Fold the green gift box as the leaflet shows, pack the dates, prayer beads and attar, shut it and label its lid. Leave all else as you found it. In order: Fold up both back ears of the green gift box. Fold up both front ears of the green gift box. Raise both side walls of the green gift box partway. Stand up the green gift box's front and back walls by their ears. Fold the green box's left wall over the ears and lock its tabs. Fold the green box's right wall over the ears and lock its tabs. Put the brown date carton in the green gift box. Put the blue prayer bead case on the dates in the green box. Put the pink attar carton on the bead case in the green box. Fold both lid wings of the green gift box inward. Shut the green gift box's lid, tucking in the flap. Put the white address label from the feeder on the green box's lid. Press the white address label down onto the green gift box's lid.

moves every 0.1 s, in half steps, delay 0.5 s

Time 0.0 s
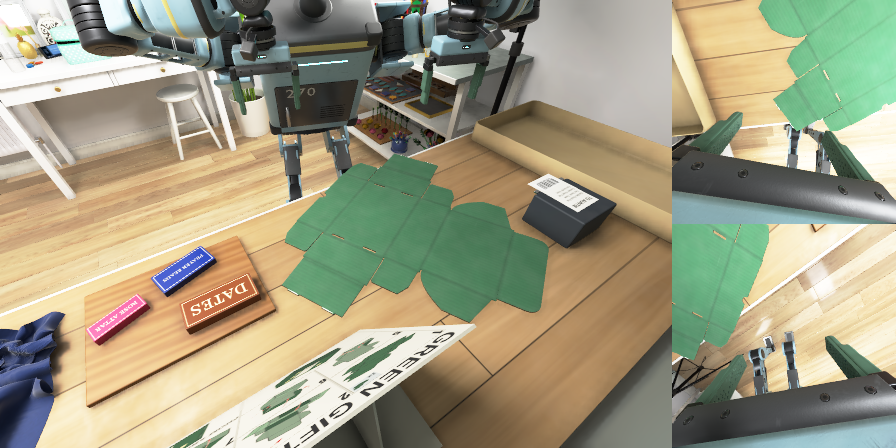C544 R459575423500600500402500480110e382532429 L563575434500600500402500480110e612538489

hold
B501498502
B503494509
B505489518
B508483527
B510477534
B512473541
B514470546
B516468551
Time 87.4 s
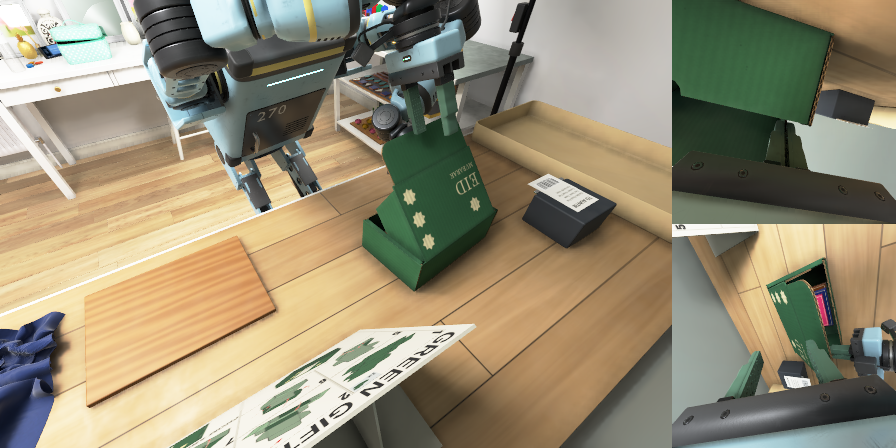C544 R537561367528592472454539580060e446525375 L561601387560527425577503563002e570539472

R494558507
R499558498500500500500 L502500499503500501500
R505554491
R510546484
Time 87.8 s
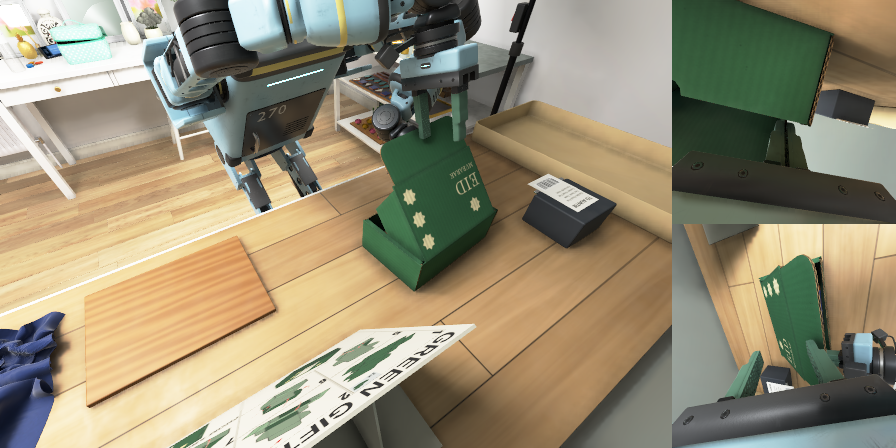C544 R541567371521594472443535574060e453528379 L561601387560527425577503563002e570539472

R515540480500502500487
R515534480
R513528481500500500473
R510520484
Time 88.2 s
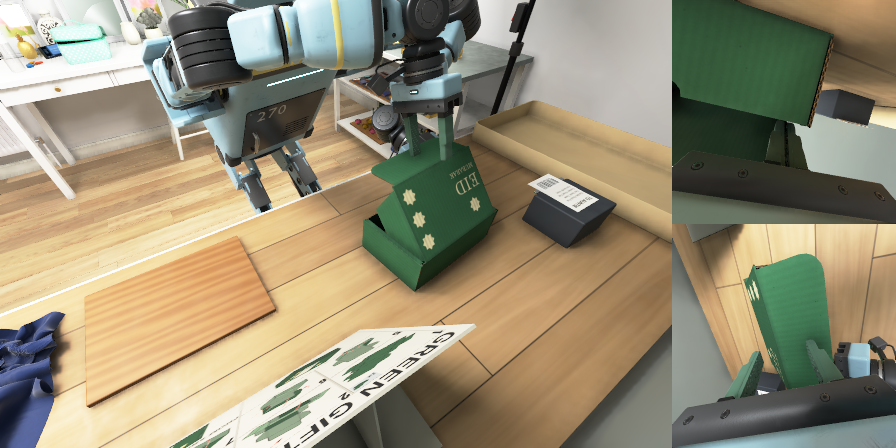C544 R539578374521594473443534574060e452532375 L561601387560527425577503563002e570540472

R508520488503500501500 L498500501501500502518
hold
hold
hold
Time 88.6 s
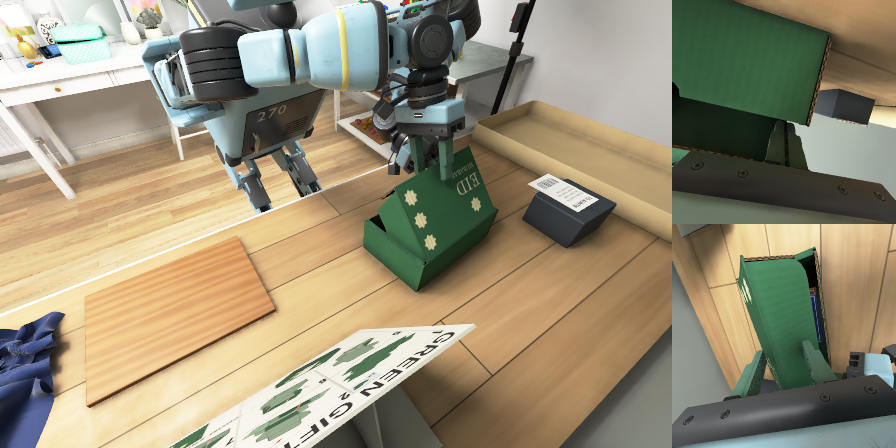C544 R541586371520594473443533575047e454537375 L561601387561527425577502563002e570539472

L492498510
L469488538e499486507
R499510498494502496500e493492499 L464480556e502478514
R494520505483502488500 L492478550e511480530
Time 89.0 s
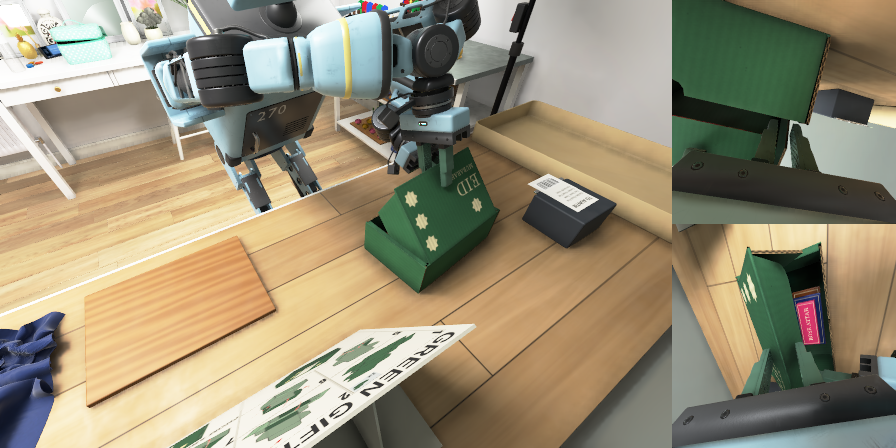C544 R543588369520594474442533575032e455538375 L561601387561527425577502564020e570539472

R491528509476502480500 L522480538e516482541
R489534509473502479500 L533484535e517480547
R489536509473502479500 L534482533e510470546
R491538509472502477500 L533482534e496452539
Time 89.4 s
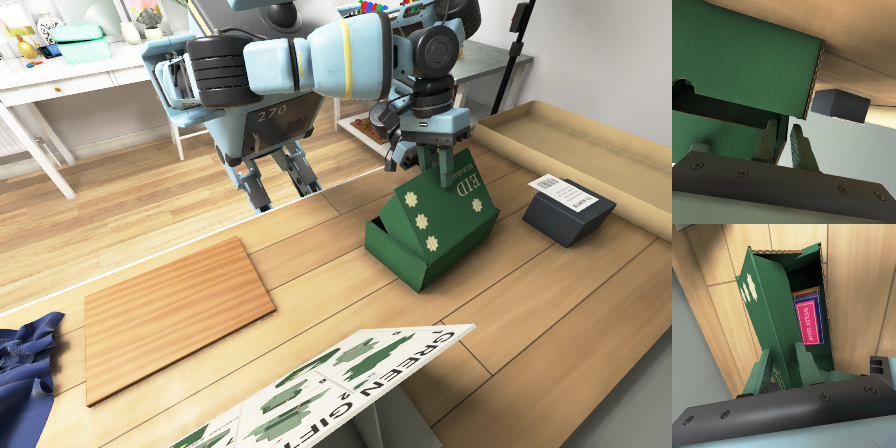C544 R543589369520594474442533575032e455538375 L556599393560528425577503563020e570537474

R494530505477502482500 L528484527e483446525
R496518502489500490500 L515492513e484464509
hold
R499504498
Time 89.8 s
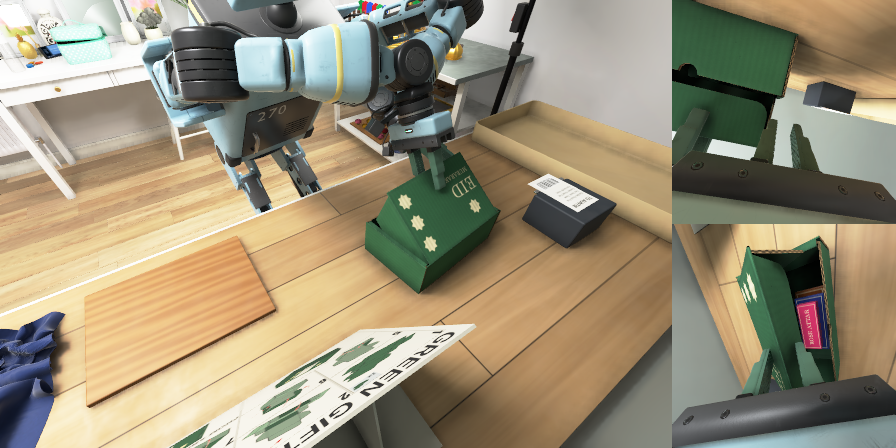C544 R541593371531586460447551568032e450536373 L559595401561528425577503564020e573533481

L502500499
R497504499504500505508 L506498499505500496500
R495504502514498511500 L518496501513504485500e507498515
R494504505523498516515 L527494501521506479500e511500526
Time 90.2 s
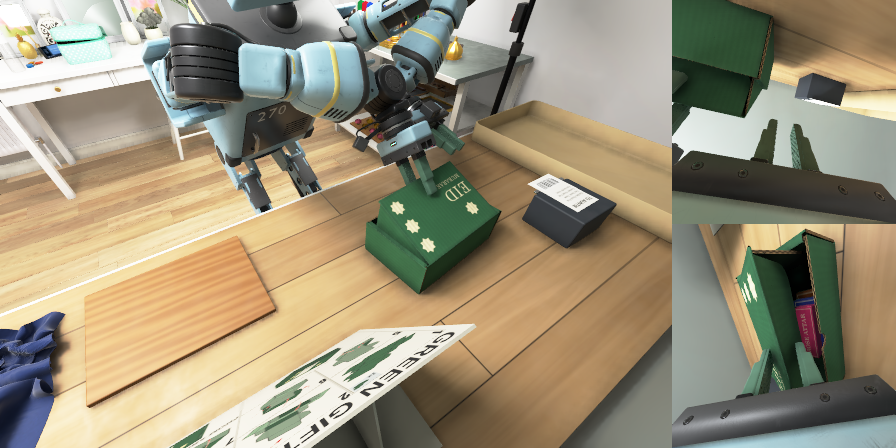C544 R540598373541574447455567559032e449536372 L565592407560528425577503563020e571524487

R491504509526500519500 L531494501527506477500e510500526
R491506513527500521514 L531492501526508475503e507498525
R488510517527500521500 L531492501526508475500e510500526
R487512519526498519516 L530492504527508477500e507498525
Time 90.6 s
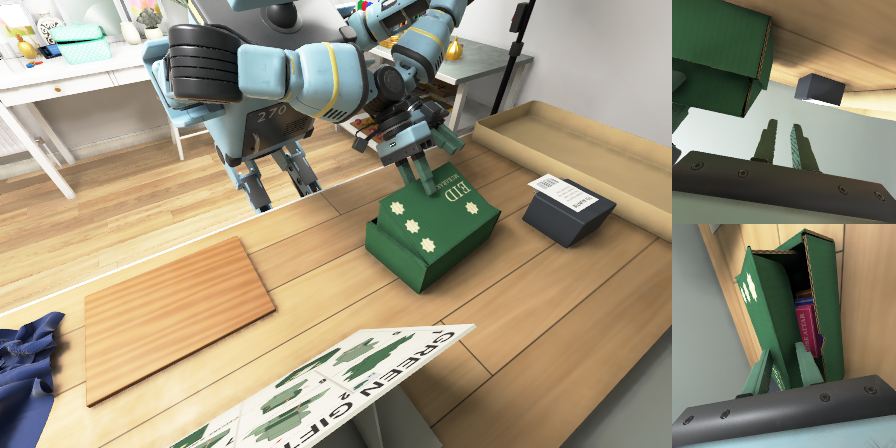C544 R540599373540575448454566559037e449536372 L565592407561528426577501563020e570523487

R484518523526498519500 L529492502525506478500e507500521
R483522521525500522507 L531492501524506476500e508504518
R486526517525500522500 L531494501526508475500e508506518
R491524513527500521500 L532492503526508475503e506502517
